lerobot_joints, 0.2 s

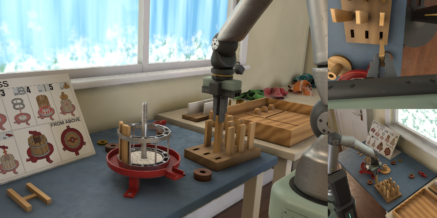R joints 94 10 -11 127 3 44 70, -53 -365 171, 0 0 -100, -5 100 0, 9. Torso joints 490. Base. Camera 787 207 434, -70 -67 -23, -70 71 3
{"j1.pos": 94.1, "j2.pos": 9.7, "j3.pos": -10.9, "j4.pos": 126.7, "j5.pos": 2.6, "j6.pos": 43.7, "j7.pos": 70.5, "grip.pos": 8, "t1.pos": 489.6, "forward.pos": 0.0, "left.pos": 0.0, "turn_left.pos": 0.0}

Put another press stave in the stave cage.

{"j1.pos": 91.9, "j2.pos": 4.3, "j3.pos": -8.6, "j4.pos": 126.3, "j5.pos": 0.8, "j6.pos": 49.3, "j7.pos": 61.7, "grip.pos": 0, "t1.pos": 489.6, "forward.pos": 0.1, "left.pos": 0.0, "turn_left.pos": 0.0}
